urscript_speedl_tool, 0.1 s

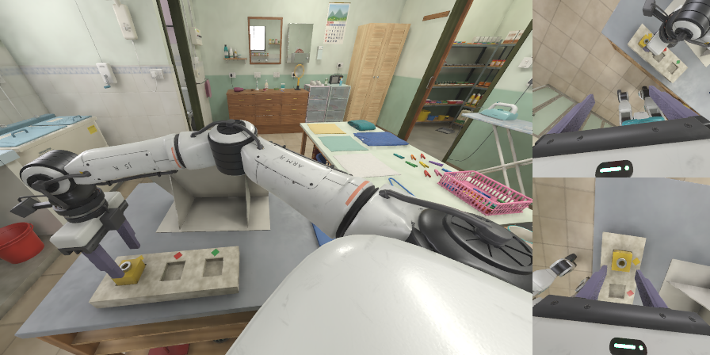R -355 421 255, -1 100 0, -9 -1 100, 66. L -348 144 45, 0 100 0, 62 0 78, 128. Base. Head -52 34. Camera 535, 0 57 83, 100 0 0

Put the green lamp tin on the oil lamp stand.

speedl(in_tool([-0.220, 0.027, -0.035, 0.02, 0.03, 0.30]), a=5) # right
rq_move(116) # right
speedl(in_tool([0.000, 0.000, 0.000, 0.00, 0.00, 0.00]), a=5) # left
rq_move(0) # left
set_base([0.000, 0.000, 0.00])
set_head([0.00, 0.00])
